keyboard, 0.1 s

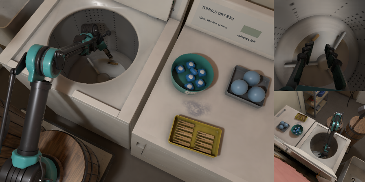R -139 1268 751, 34 94 -3, 44 -19 -88, 35. Camera 1410, 3 93 37, 100 -3 0

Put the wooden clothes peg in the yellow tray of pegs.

> f14 w3 i1 e5
